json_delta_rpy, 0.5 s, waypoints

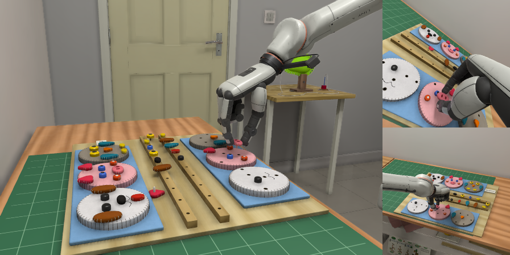R 556 -213 80, 8 1 -100, 100 -3 8, 8, tips 21 45 177, 22 84 178, 9 64 91, -14 60 82, -30 58 74. Base. Camera 909 497 321, -30 -92 -26, -95 31 1

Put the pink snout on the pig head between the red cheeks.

{"arm": {"position": {"x": -13.7, "y": -12.1, "z": -9.4}, "rotation": {"roll": -0.2, "pitch": 0.7, "yaw": -0.5}, "grip": 0.00, "thumb": {"thumb_x": 0.2, "thumb_y": 6.8, "thumb_z": -2.1}, "index": {"index_x": 0.6, "index_y": -6.4, "index_z": -1.5}, "middle": {"middle_x": -0.1, "middle_y": -0.1, "middle_z": -0.2}, "ring": {"ring_x": -0.2, "ring_y": 0.4, "ring_z": -0.2}, "little": {"little_x": 0.6, "little_y": 0.0, "little_z": -0.1}}}
